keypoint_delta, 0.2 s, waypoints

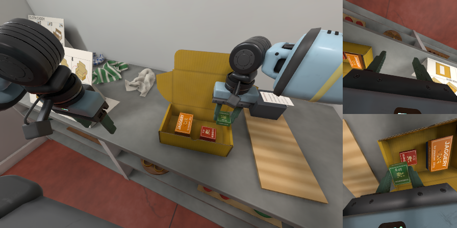R 180 324 308, 0 100 0, -97 0 24, 43. L -199 276 231, 4 98 17, -96 0 26, 70. Base. Camera 1219, 0 71 71, 100 0 0

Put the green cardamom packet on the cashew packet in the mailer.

R470534509491500502509500498 L500500500
